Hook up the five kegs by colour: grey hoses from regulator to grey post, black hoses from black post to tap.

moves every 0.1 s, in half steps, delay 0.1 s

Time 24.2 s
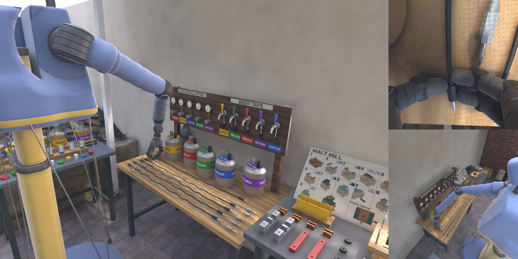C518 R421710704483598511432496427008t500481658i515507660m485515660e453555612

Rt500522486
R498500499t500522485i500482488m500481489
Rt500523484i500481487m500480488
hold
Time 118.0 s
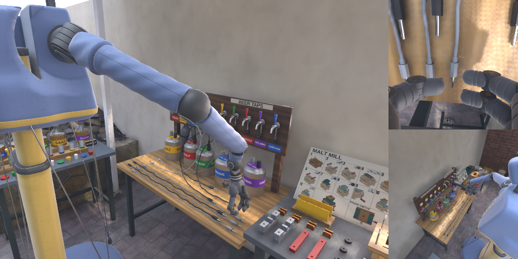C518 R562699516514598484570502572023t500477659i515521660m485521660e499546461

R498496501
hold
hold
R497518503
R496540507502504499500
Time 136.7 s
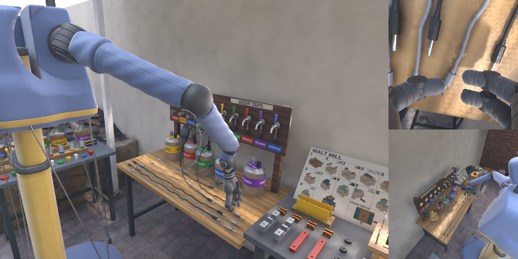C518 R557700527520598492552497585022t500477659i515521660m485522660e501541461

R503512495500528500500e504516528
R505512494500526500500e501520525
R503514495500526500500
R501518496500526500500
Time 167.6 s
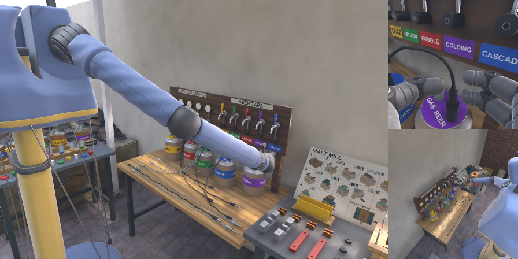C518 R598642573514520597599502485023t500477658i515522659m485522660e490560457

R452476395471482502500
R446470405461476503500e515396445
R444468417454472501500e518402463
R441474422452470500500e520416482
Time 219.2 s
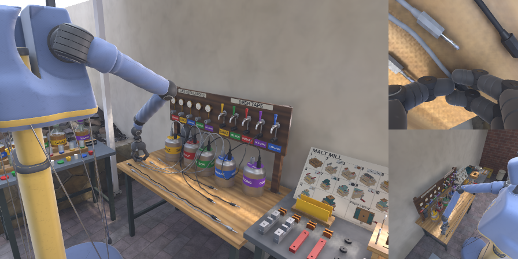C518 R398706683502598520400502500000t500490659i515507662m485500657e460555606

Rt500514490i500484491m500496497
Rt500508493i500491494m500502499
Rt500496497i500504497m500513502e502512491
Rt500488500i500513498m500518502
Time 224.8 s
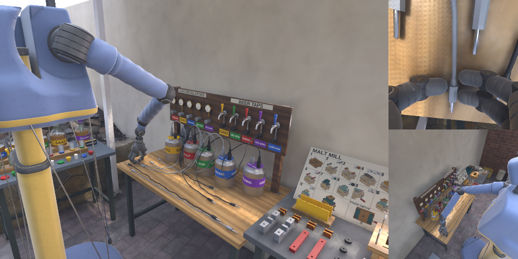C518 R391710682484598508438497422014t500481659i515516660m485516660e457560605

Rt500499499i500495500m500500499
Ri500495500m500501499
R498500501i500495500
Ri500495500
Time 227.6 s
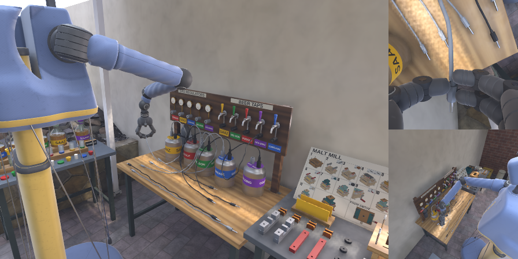C518 R411655684497598518401499487005t500484659i515508660m485514660e483536592

R552400505499560496500
R550404506497560497500e509442510
R550404506498560499500e508400520
R550410506498558499500e504366528
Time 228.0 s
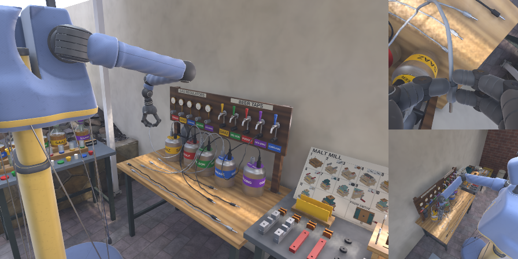C518 R424634684506598517405500532005t500484659i515508660m485514660e487525591

R561428515497554497500e495360531
R573450526497548497500e488382529
R581482549498532499500e484438524
R581512568e484492522
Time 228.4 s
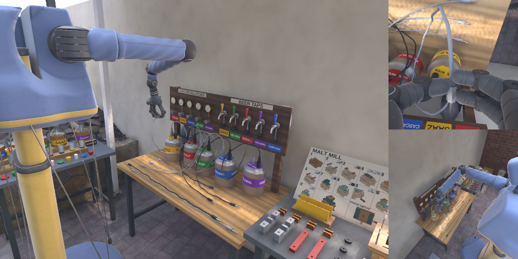C518 R438619687514598512426502567005t500484659i515508660m485514660e487496597

R569524563500502500500e485516519
R550518550
R525508528
R503500510
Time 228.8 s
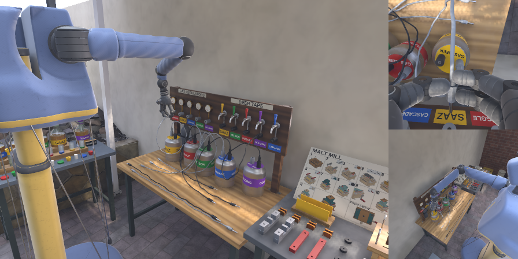C518 R454622701514598510430503572005t500484659i515508660m485514660e483496601

hold
hold
hold
hold
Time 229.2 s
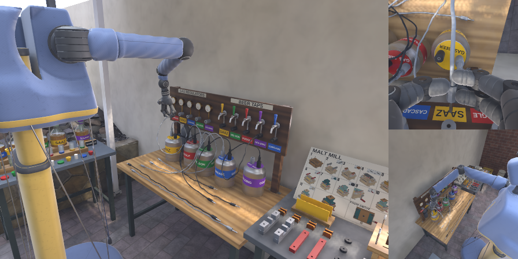C518 R454623702515598511430502571005t500484659i515508660m485514660e483496601

hold
R496498501
hold
hold
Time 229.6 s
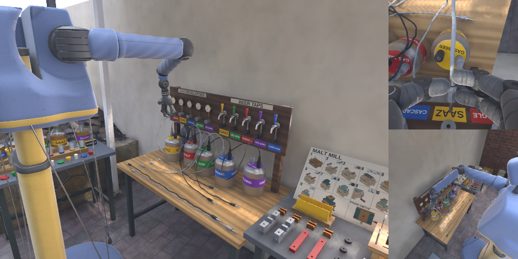C518 R454623702515598511430502571005t500484659i515508660m485514660e483497601

hold
hold
hold
R517494514
R531492526500498500500
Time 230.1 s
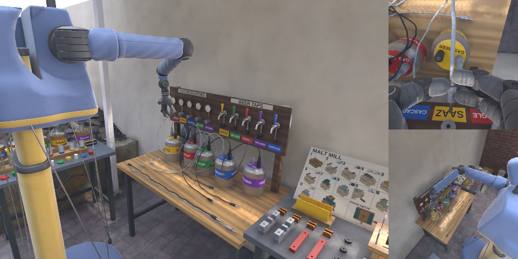C518 R455623702515598511430502571005t500484659i515508660m485514660e483497601

R526494524
R515496514500500500500
R507496510
R505496509
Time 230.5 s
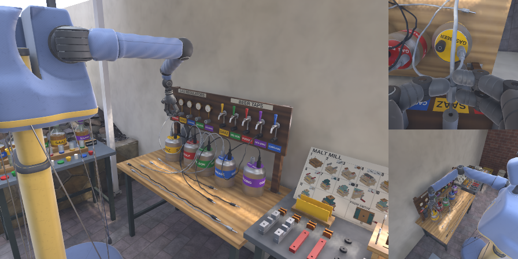C518 R461622707514598511429502571005t500484659i515508660m485514660e482497602

R505498509
R507498508
hold
hold
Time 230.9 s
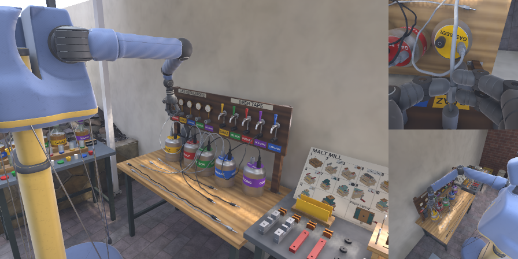C518 R462622709514598511429502571005t500484659i515507660m485514660e481497603

hold
hold
hold
hold
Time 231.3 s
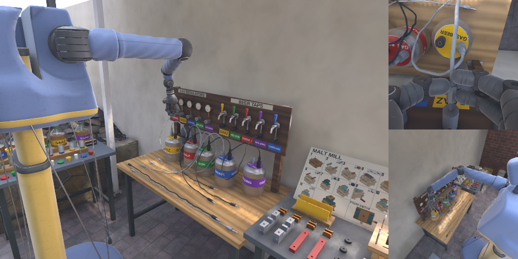C518 R462622709514598511429502571005t500484659i515507660m485514661e481497603

hold
R498494499
hold
hold
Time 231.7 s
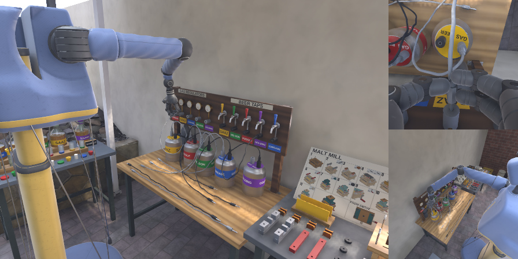C518 R462622709514598511429502571004t500484659i515506659m485514661e481497603

hold
R502496506
R508496512
R513496517t500525482i500481488m500478487
R516496520e491500513
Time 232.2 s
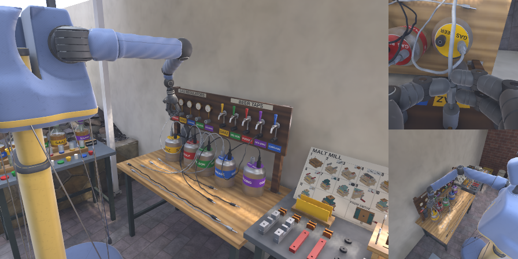C518 R463622710514598511429502571004t500484659i515506659m485514661e481497604

R516496520e488502514
R521496523e488506514
R518498520e491502513
R515496516e495502510
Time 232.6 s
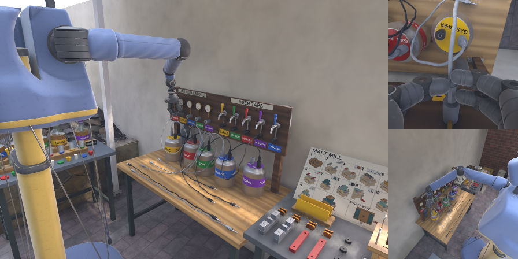C518 R466622713514598511429502571004t500484660i515505660m485514661e479497606

Re493504506
hold
R509496510
R506496505
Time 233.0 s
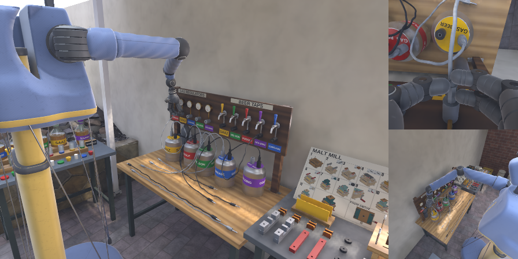C518 R466622713514598511429502571004t500484660i515505660m485514661e478497606

R503496503
hold
hold
Rt500525482
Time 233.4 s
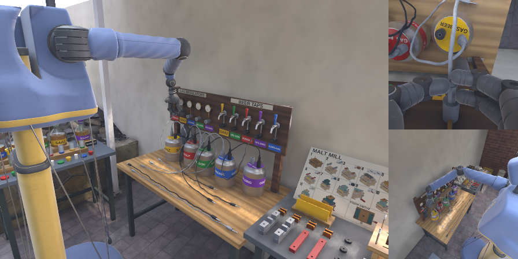C518 R466622713514598511430502571004t500484660i515505660m485514661e479497606

Rt500517488i500490493m500486491
Rt500503495i500505498m500499496
Rt500494499i500515500m500507499
Rt500492499i500516501m500508499
Rt500491501i500515501m500509500
Rt500496500i500506500m500504500
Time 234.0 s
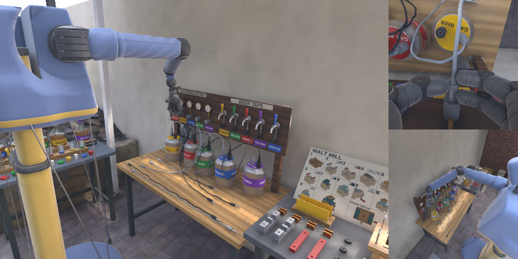C518 R467621713514598511430502571015t500480658i515517659m485518660e479497606

Ri500501500m500501500
Rt500501500
hold
hold
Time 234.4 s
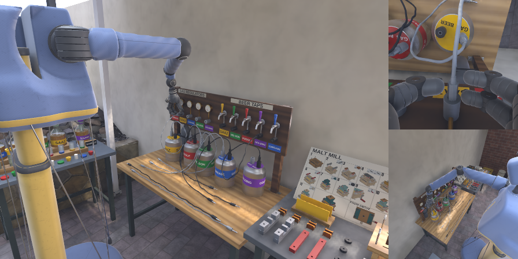C518 R467621713514598511429502571024t500476658i515522660m485522660e479496605

hold
hold
hold
hold
R475482478
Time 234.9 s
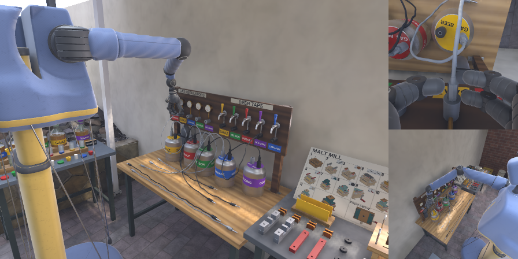C518 R467622713514598511429502571023t500477659i515522660m485522660e479496605

R449466455500498500500
R423462438500488500500
R406470430500478500500e523478472
R393486430499464502500e520480475
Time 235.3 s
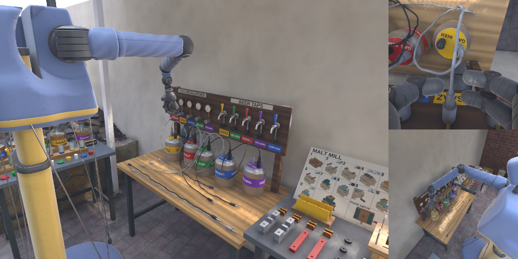C518 R457616705514598512427502568023t500477659i515522660m485522660e484493601

R391504437499452502500e509494489
R393534442499446502500e503514497
R399558449497446503500
R407576455497446503500
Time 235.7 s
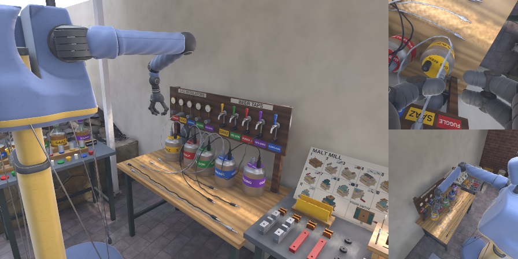C518 R434618690509598516408501540023t500477659i515522660m485522660e486490597

R416588458499446502500
R422594463499446504500e490560509
R427596466499448504500e485558513
R428600467499450502500e480564516
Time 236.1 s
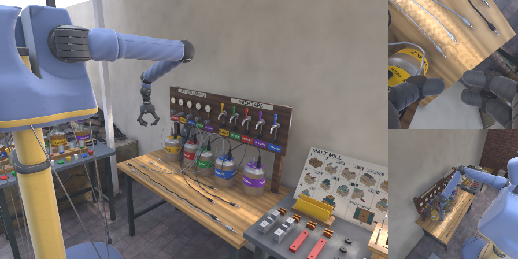C518 R416637681500599517400500500023t500477659i515522660m485522660e484501600

R430602469501450502500e476566518
R430602469501450502500e472566519
R432600468501450502500e465566523
R432600468499450502500e461564524
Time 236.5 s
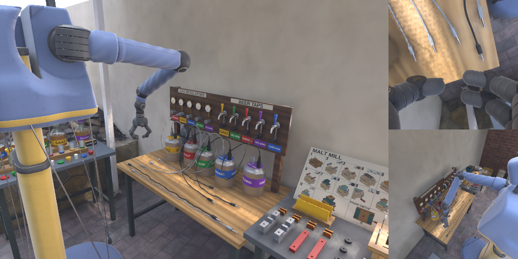C518 R400660674492599514408498461023t500477659i515522660m485522660e478515605

R434604470499452502500e454568526
R443604476500460500500e453570523
R454606480500468500500
R473594487500482500500e473590487
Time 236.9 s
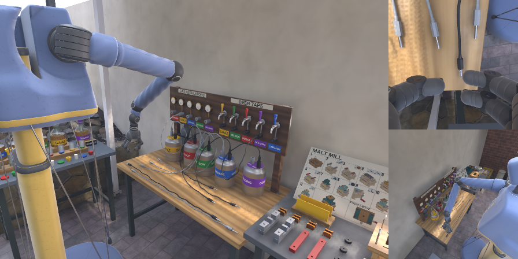C518 R386683667487599510427497431023t500477659i515522660m485522660e468530611

R490570495500494500500e493592464
R499538496e503560468
hold
R498496501502500499500
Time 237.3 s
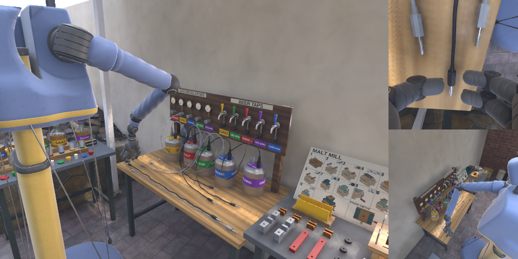C518 R383699665485599508434496425023t500477659i515522660m485522660e464547607

hold
R496502501
R497522503e497542478
R495544506e489564472
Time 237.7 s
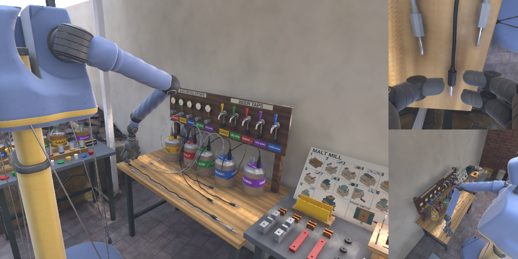C518 R382699665485599508434497425023t500477659i515522660m485522660e464547607

R497548503501500502500
R496538501
R498522499502500499500
hold
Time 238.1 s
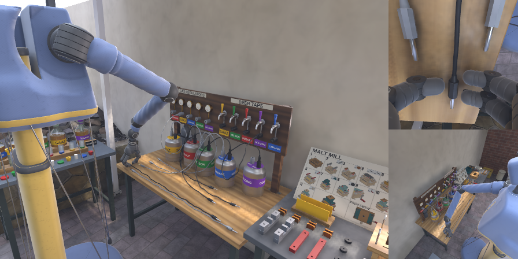C518 R382709666484598508434496425023t500477659i515522660m485522660e461558602

hold
hold
Ri500499501
R498500501
R500502500
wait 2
Rt500505500i500496501m500495500
hold
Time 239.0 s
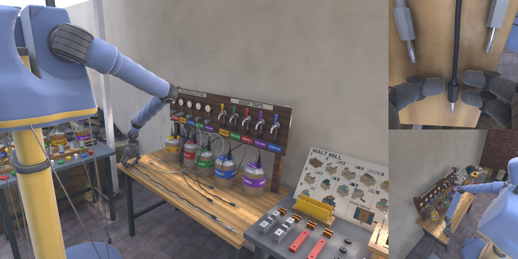C518 R382710666485598509434496425023t500477659i515521659m485522660e461559602

Ri500496501
Rt500503500i500496501m500495500
Rt500503500i500496501m500495500
Rt500503500i500496501
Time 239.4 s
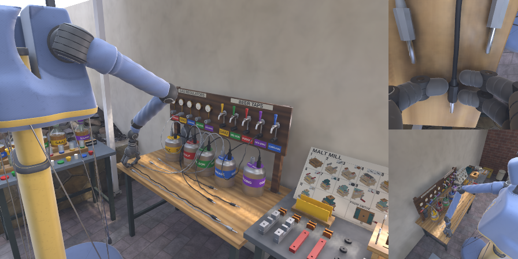C518 R382710666485598509434496425013t500482659i515517659m485517660e461559602

Rt500498500i500496501m500501500
Ri500496501
Ri500496501
Ri500496501
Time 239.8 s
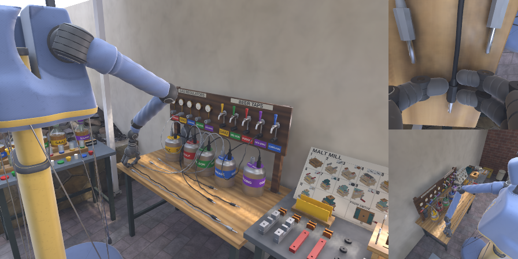C518 R382710666485598509434496425011t500481659i515513660m485516660e461559602

Ri500496501
Ri500496501
Ri500496501
Rt500510495i500495497m500493497
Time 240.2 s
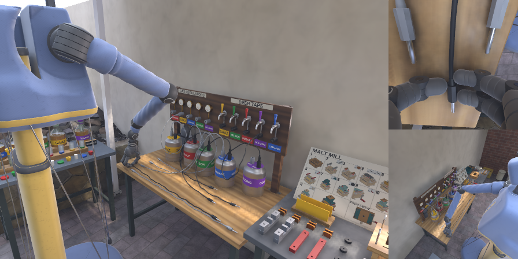C518 R382710666485598509434496425011t500480659i515509660m485516660e461559602

Rt500519489i500488493m500486493
Rt500525484i500483489m500480489
hold
Ri500482489
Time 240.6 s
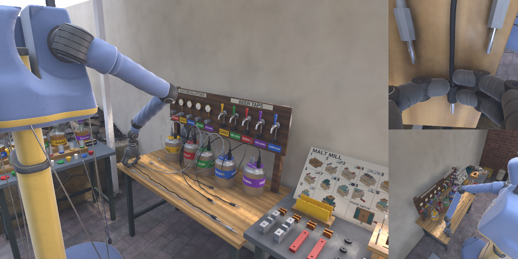C518 R382710666485598509434496425006t500484657i515508659m485515660e461559602

Rt500522486
Ri500481489m500480488
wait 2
R498462501
R498422501500504500500
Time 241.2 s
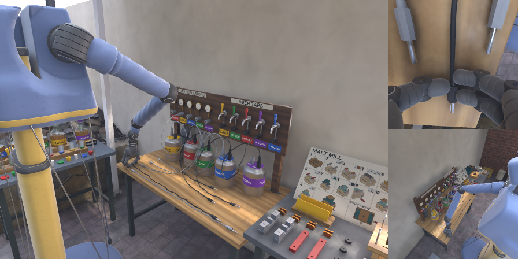C518 R382709666485598509434496425006t500484658i515509660m485515661e461559602

R505404503500522500500t500521487i500482489m500481489e539452492
R513410502500540500500t500523485i500480488m500479488e539464484
R520432504500554500500e534486473
R522456504500564500500i500480487m500479487e522508470
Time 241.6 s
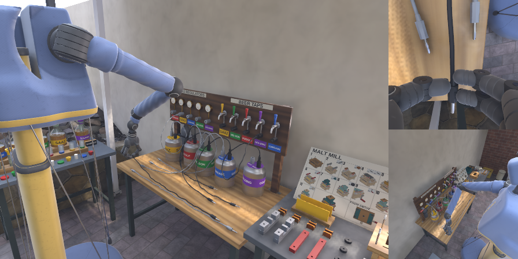C518 R385690667487598513419497441005t500485658i515509660m485515661e469550600

R525468505499566498500t500523484i500479487m500478487
R523472506499564498500
R521472506499564498500
R521470506501564498500e503514489
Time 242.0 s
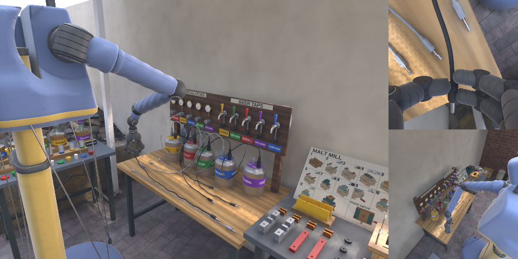C518 R391683668495598517401497487005t500485658i515509661m485515661e474552594

R523470506501564498500e500510494
R523470506499566498500e496512495
R521470506500566500500e492512500
R521470506499564498500e491508505
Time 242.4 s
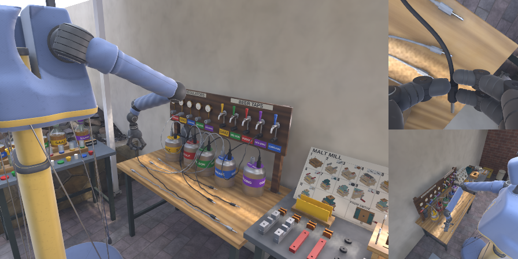C518 R396677669505598517407498536005t500485658i515509661m485515662e474555592

R523470506499564498500e488500514
R523470508499566498500e490464536
R521470508499566498500e491426559
R522466510499564498500e489408566
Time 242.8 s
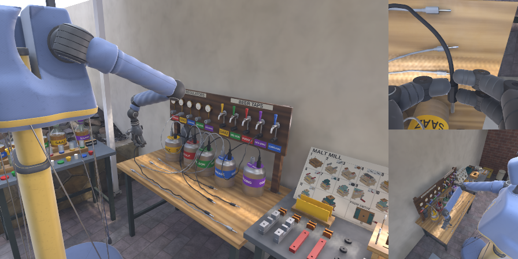C518 R402670670513598513436498576005t500485658i515509661m485515662e472553595

R523468508498564499500e487406560
R523468508498566501500e485414553
R523468508499566502500e489428539
R525468507497564505500e498450520
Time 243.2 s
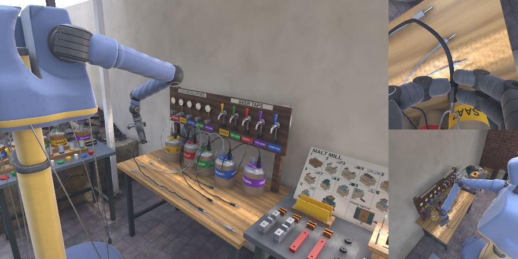C518 R408664672518598505480499598005t500485658i515509661m485515661e470533608

R527466506498564509500e518476490
R529468506502562514500
R531468505504560520500
R532468503507560525500e563534418
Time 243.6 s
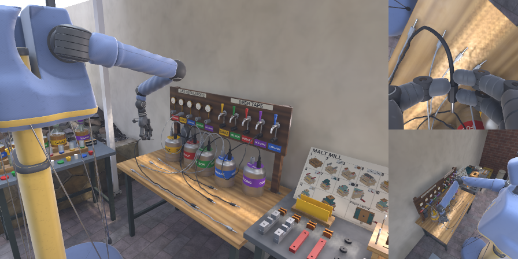C518 R414657673510600498529499596005t500485658i515509661m485515661e473527607

R530468502513556529500t500522485i500480487m500479487e573544395
R530470502520552532500e576542379
R530470502526552530500t500524483i500479486m500478486e573538369
R527470500528550529500
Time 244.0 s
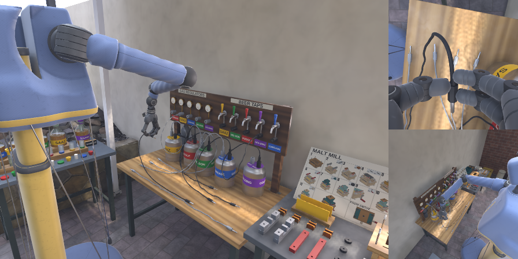C518 R421651674489599509566500575005t500485658i515509661m485515661e488534585

R525470501531550528500t500524484
R523472501535550525500
R521474500535548521500
R519476501536544516500e509578362
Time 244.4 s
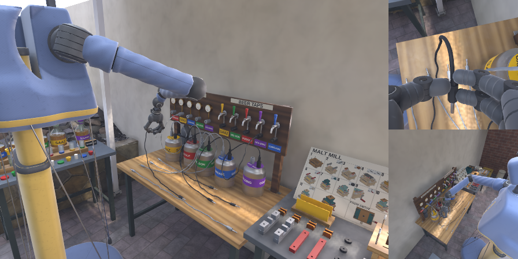C518 R427644675479590538589502545005t500485659i515509661m485515661e500544556

R519476501539544511500e495584364
R519474501540550509500e485582367
R517474501540548507500e476576386
R515478500538542501500e469574403
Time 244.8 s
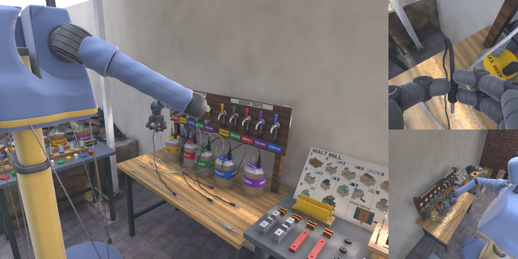C518 R432638676490575566599503511005t500485659i515509661m485515661e500560529

R513480500535540498500e464570421
R511484501532536497500e460566443
R509488502530532495500e449574457
R509488502527532494500e430594462
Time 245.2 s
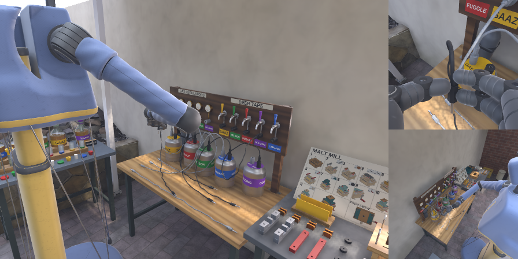C518 R437634677511558581599503484005t500485659i515509661m485515661e493574514

R509488502527532492500e413606474
R509492502526532488500e400608488
R509492502526530488500e392606501
R515498508525534486500e387602519
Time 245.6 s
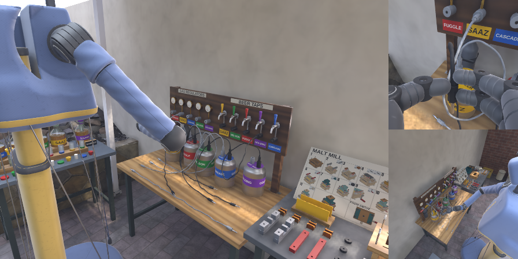C518 R441631678532541585593504463005t500485659i515509661m485515661e476594508

R537506526528540481500
R556514546527540479500
R572518566518530484500e444532584
R577518577510516491500e483502576
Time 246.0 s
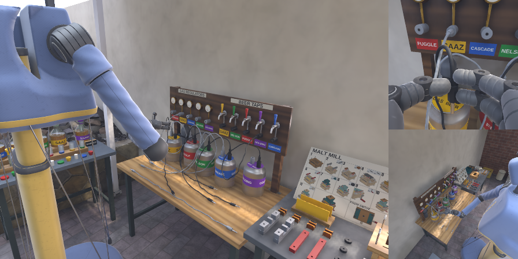C518 R452632686557521579581504441005t500485659i515509661m485515661e455612517

R564516568503506497500e503490558
R544510549e508488539
R518502526
hold
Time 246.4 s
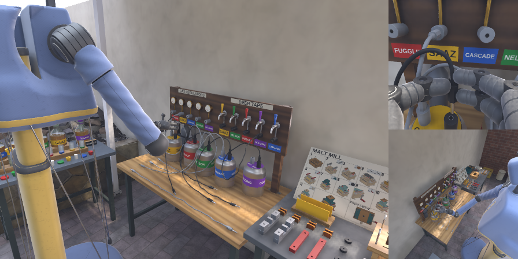C518 R466636698561518577578504437005t500485659i515509661m485515661e454611530

Rt500521486i500481488m500480488
Rt500518488i500483490m500483490
Rt500517489i500484491
hold
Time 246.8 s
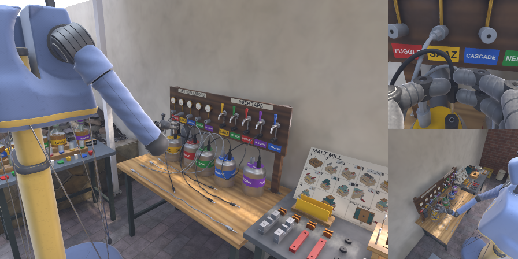C518 R465635699561518577578503438005t500485659i515509661m485515661e454610530

R497498503500502500500
hold
hold
R497510497503500495500
